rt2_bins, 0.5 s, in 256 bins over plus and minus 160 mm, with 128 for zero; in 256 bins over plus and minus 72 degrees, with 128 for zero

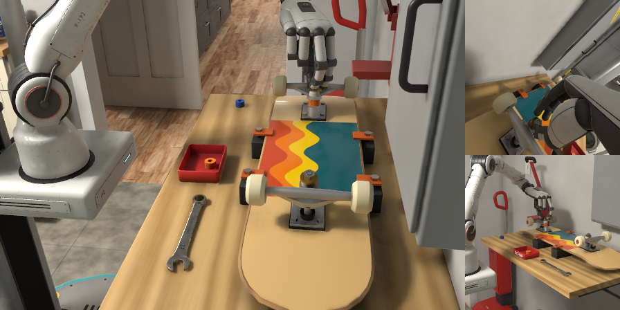R 644 193 143, 3 -25 -97, 40 -88 24, 17, tips 21 47 176, 35 85 178, 9 87 178, -14 60 83, -31 58 76. Base. Camera 647 -902 573, -16 85 -50, 99 16 -4

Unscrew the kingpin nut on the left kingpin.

0 128 129 128 129 126 120 225 128 128 128 128 128 128 128 128 128 128 128 128 128 128 128 128 128 128
